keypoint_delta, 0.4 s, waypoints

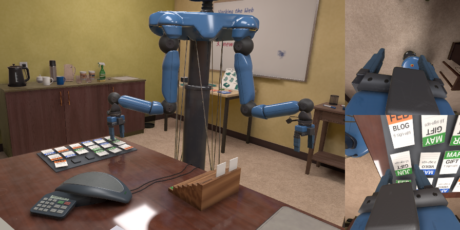R -307 546 1546, 8 99 -8, -65 -1 -76, 61. L 709 510 1363, 8 99 -7, -89 4 -46, 94. Base. Camera 598, 1 25 97, 100 -3 0

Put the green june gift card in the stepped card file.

R498528500500498502502500500 L500500500 B500500500
